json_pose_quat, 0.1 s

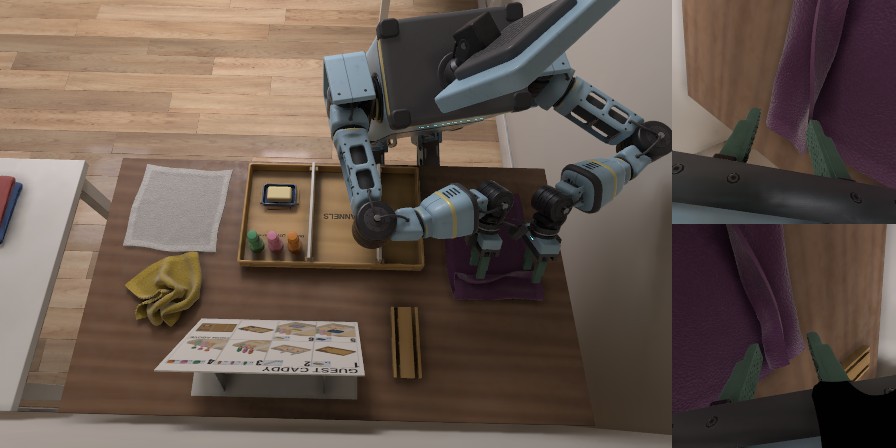R 503 31 67, 59 -13 -80, 78 -15 60, 50. L 541 172 65, 59 -11 -80, -78 16 -60, 50. Base. Camera 764 -419 1157, -38 8 -92, 18 98 1
{"right": {"position": [0.503, 0.031, 0.067], "rotation": [0.248, 0.733, 0.602, 0.197], "gripper": 0.050}, "left": {"position": [0.541, 0.172, 0.065], "rotation": [0.206, -0.600, 0.735, -0.240], "gripper": 0.050}, "base": [0.000, 0.000, 0.000]}

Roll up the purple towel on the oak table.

{"right": {"position": [0.506, 0.030, 0.071], "rotation": [0.200, 0.747, 0.613, 0.162], "gripper": 0.088}, "left": {"position": [0.544, 0.172, 0.071], "rotation": [0.167, -0.612, 0.749, -0.193], "gripper": 0.088}}
